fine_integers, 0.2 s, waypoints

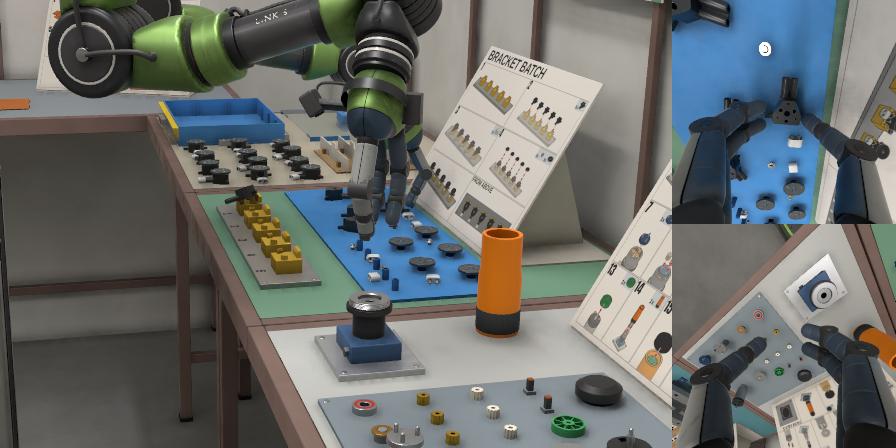R 333 -441 993, 0 0 -100, 55 84 0, 38, tips 0 -28 145, 12 27 147, -12 27 147. L 560 214 830, 0 1 -100, 99 -15 0, 39, tips 0 28 146, 12 -27 147, -12 -27 147. Base. Camera 13 -1514 1311, 24 93 -28, 97 -25 2
33341,-44083,99313,8985,30095,4,3802,0,-2818,14546,1151,2694,14662,-1151,2695,14662,56023,21393,82989,-23773,-20501,-87,3869,0,2845,14572,1151,-2746,14700,-1152,-2722,14671,0,0,0

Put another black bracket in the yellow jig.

33338,-44120,99299,9221,30072,-1,3845,0,-2844,14551,1151,2729,14669,-1151,2730,14669,56011,21395,82960,-23906,-20317,-121,2683,0,1945,14572,1152,-1846,14700,-1151,-1822,14671,21,-56,-4
